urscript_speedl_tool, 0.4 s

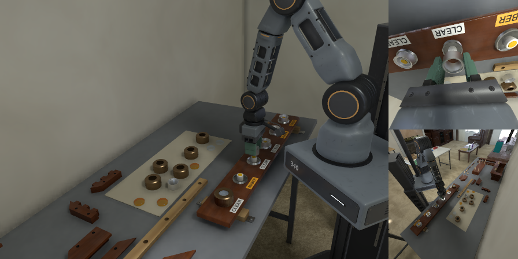R 177 576 975, 0 100 0, -51 0 -86, 41. Base. Camera 1474, -3 45 89, 100 6 0

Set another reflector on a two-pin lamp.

speedl(in_tool([0.001, -0.001, 0.015, 0.00, 0.00, 0.00]), a=5)
rq_move(154)
set_base([0.000, 0.000, 0.000])
